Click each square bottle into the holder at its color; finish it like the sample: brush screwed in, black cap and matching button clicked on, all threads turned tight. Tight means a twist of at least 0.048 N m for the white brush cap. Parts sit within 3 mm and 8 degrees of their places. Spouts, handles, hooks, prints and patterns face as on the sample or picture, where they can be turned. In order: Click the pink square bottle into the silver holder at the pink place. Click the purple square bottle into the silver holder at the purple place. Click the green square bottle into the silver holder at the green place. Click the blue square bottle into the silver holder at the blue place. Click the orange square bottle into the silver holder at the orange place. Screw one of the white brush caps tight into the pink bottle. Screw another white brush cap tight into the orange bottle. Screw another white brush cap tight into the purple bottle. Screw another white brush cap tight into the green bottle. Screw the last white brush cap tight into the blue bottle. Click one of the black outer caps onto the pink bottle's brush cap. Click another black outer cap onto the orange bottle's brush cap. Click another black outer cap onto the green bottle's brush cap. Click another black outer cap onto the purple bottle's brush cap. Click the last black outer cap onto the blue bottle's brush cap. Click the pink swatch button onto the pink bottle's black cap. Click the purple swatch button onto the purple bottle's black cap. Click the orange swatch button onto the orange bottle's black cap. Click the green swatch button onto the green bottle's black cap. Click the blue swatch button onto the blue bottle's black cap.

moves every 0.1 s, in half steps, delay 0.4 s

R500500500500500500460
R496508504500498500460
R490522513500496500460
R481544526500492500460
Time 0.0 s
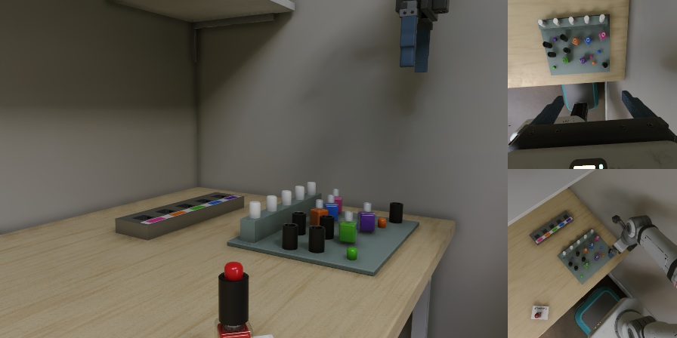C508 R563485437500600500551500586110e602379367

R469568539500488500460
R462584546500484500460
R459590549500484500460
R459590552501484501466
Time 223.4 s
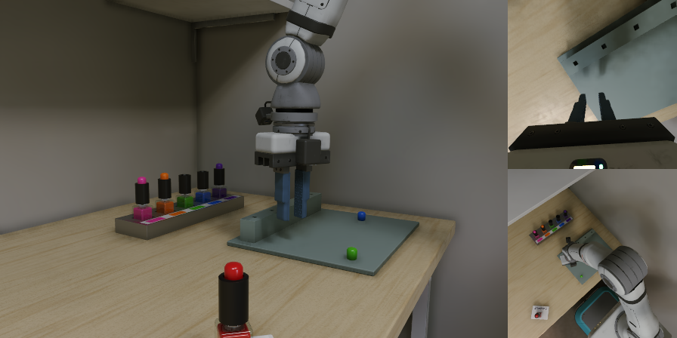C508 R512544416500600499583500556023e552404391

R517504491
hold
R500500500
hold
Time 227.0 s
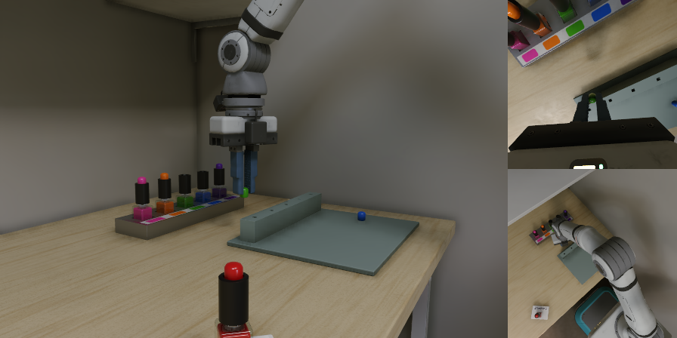C508 R493539438501600499581500558013e545415401

R434480558
R456490541
R477500522
R490502510
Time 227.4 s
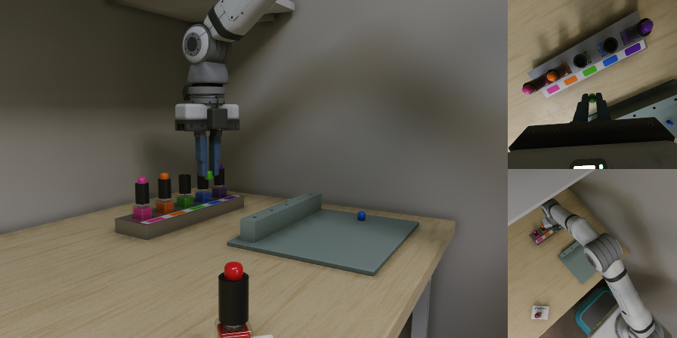C508 R476534453501600499581500558013e538429407

R497498503501500499500
hold
R499500499
hold
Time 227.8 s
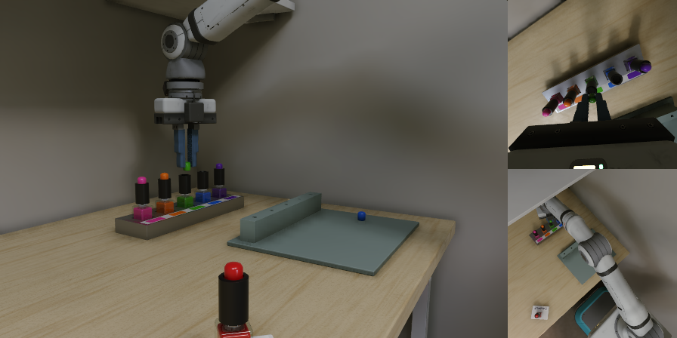C508 R463531464501600499581500558013e534442412

R500502500
R499508501
R497518503499500501500
R499524501
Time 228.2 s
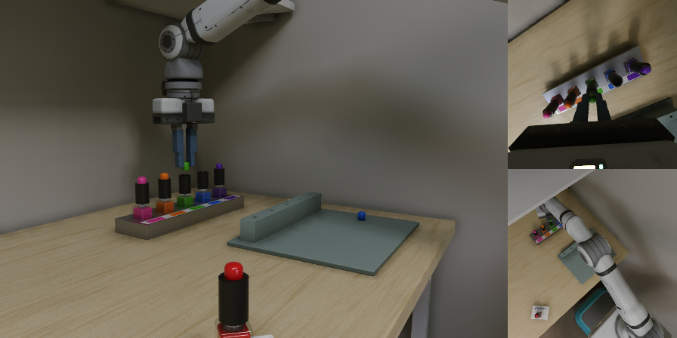C508 R463531465501600500581499558013e533444412

R500524500
R501524499
R503530497
R503532497
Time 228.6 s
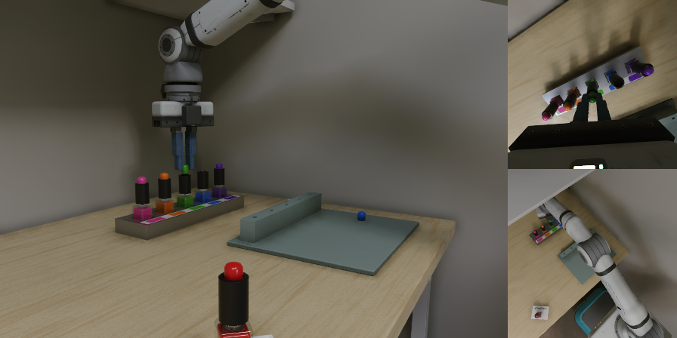C508 R463533465501600499581500558013e533445412

hold
hold
R501522499
R500514500
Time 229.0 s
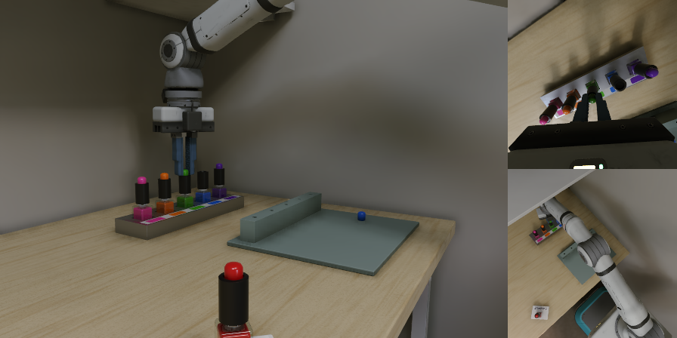C508 R463535465500600500581500558013e532446412

R500504500
R500498500
R500496500
hold
hold
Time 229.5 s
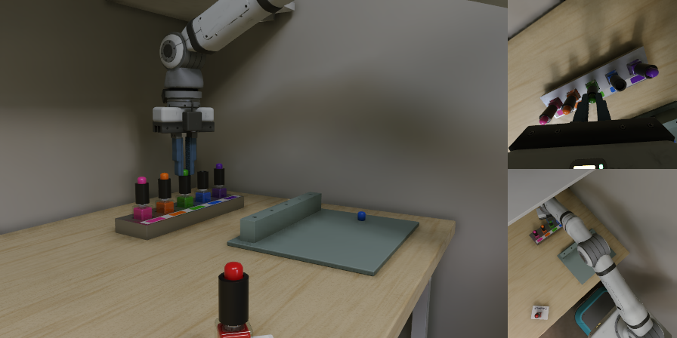C508 R463535465500600499581500558013e532446412

R500496500500502500510
hold
R500496500500500500500
hold
R500494500
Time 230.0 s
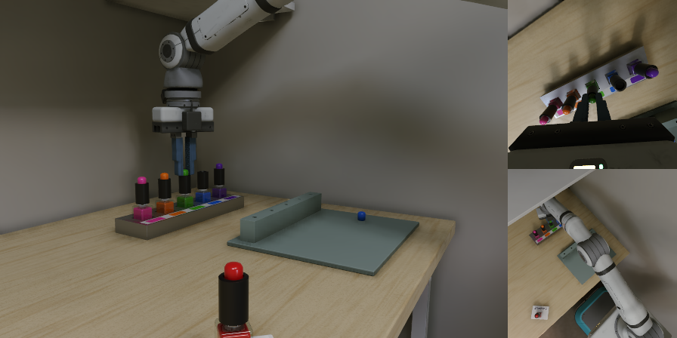C508 R463535465501600499581500558013e533446412

R501482499
R513478498
R534482496
R561494494
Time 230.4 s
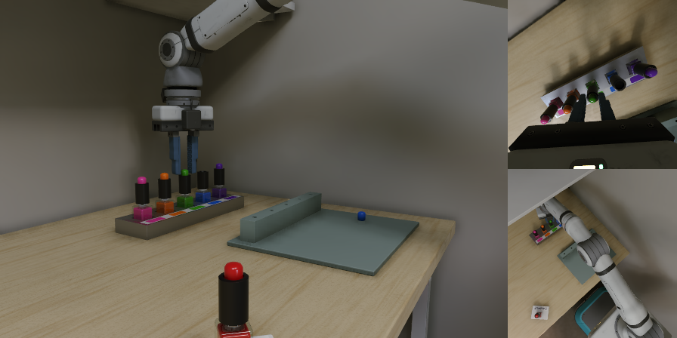C508 R462535465501600499582500558023e532446412

R585508492
R600518490
R604522489
R604524489
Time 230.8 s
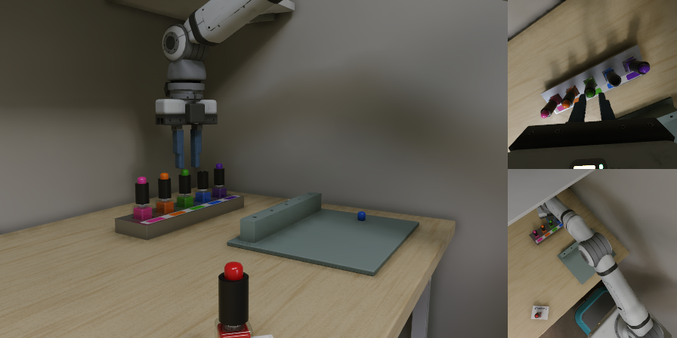C508 R466531465501600499582500558023e535441412

R603524490500500500500
R603524490
R603524490
R603524490
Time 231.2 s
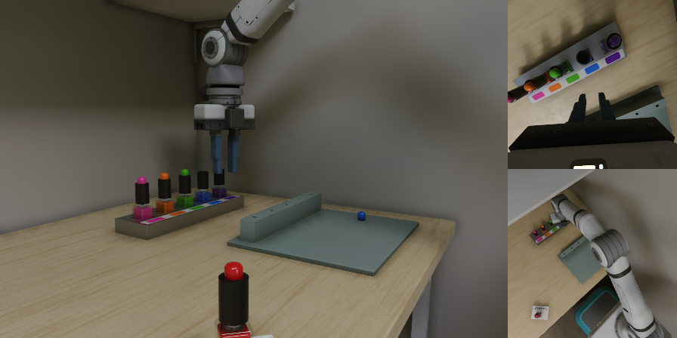C508 R483534463501600499582500558023e544425411

R603524490
R603524490
R603524490
R602522489
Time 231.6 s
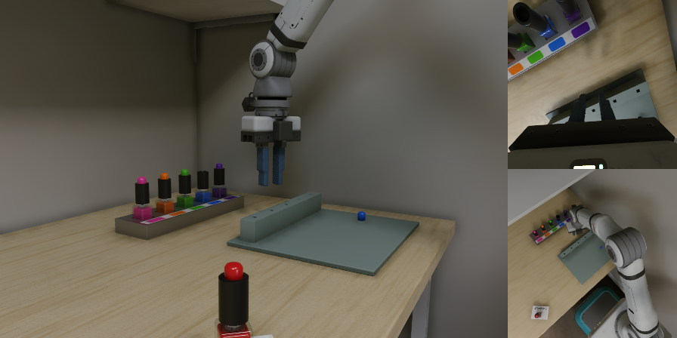C508 R505539461500600499582500558023e554416412

R599522489501500499500
R582518492
R556514496
R532508498
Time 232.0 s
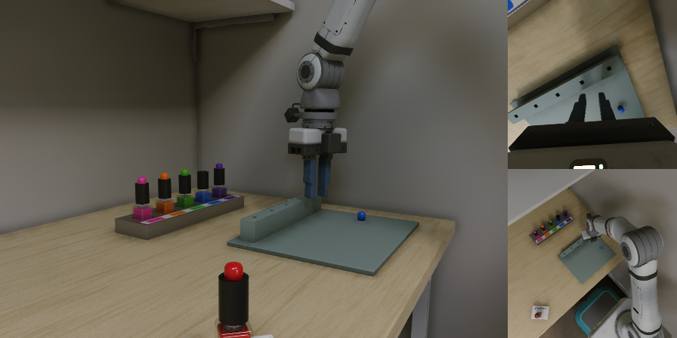C508 R530545458500600499582501558023e564411414

hold
hold
hold
R500500500
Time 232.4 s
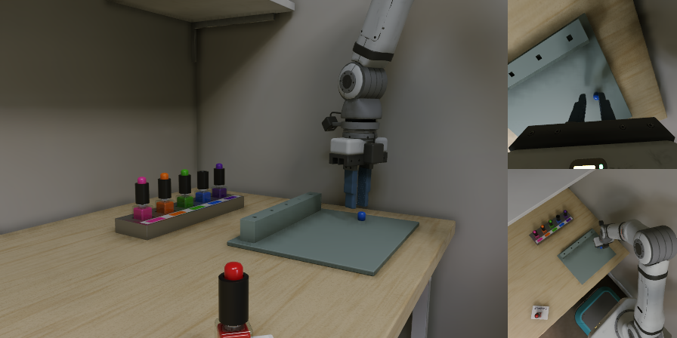C508 R547549456500600500581500558023e571409417

R500502500
R500508500
R500514500
R501518501
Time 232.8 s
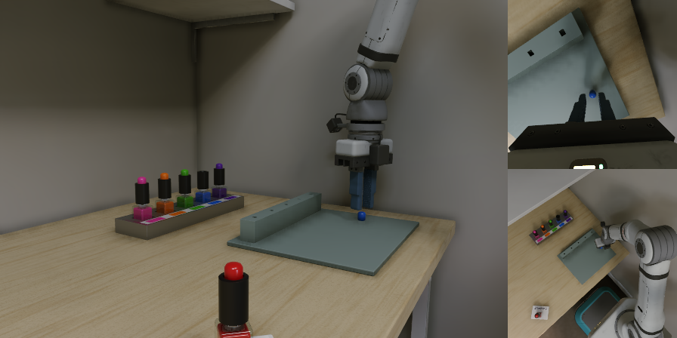C508 R549549456500600500581500558023e572409417

R501518501
R500512500
hold
hold
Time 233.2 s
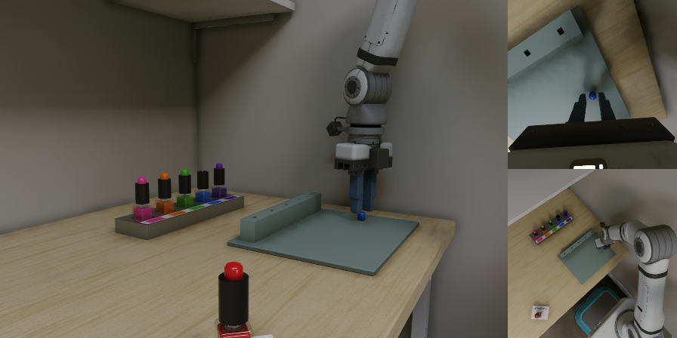C508 R549551456501600500582500558023e571410418

R500498500500500500477
hold
hold
hold
hold
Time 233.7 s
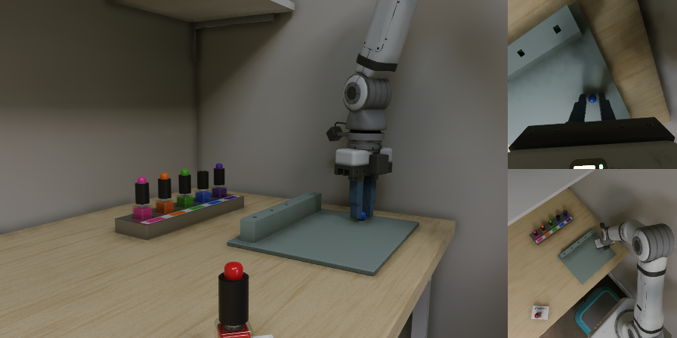C508 R549554456501600500582500558023e570412420

hold
hold
hold
R497486500
